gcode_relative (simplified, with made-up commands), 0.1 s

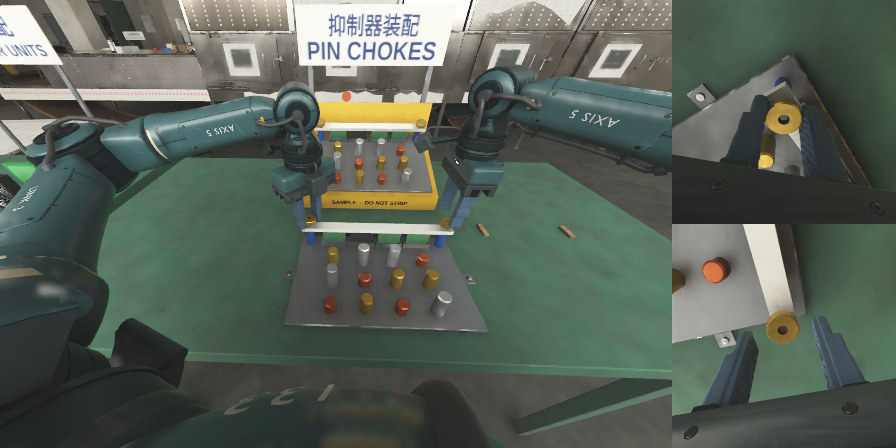R 523 -39 949, 0 0 -100, 94 35 0, 46. L 421 226 928, 1 0 -100, 91 -41 1, 27. Base. Head 23 40. Camera 107 33 1218, 71 30 -64, 39 -92 0

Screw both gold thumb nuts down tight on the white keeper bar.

T1 G91 G1 X-0.6 Y0.2 Z-5.0
T2 G91 G1 X0.0 Y0.0 Z0.0 A0.0 B0.0 C0.0 S0.0
